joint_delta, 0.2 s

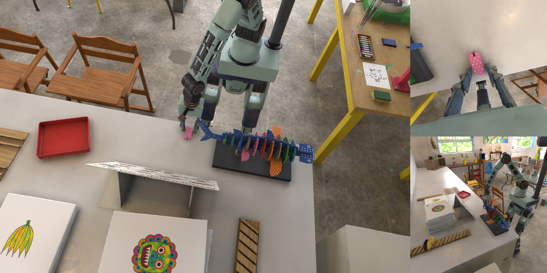R joints 15 34 -15 124 22 24 -46, 379 -185 22, 1 -1 -100, -2 -100 1, 42. Torso joints 424. Base. Camera 1120 -94 1100, -55 -1 -83, -15 98 9

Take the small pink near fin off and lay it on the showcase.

R497498499501500500502501 B500500500
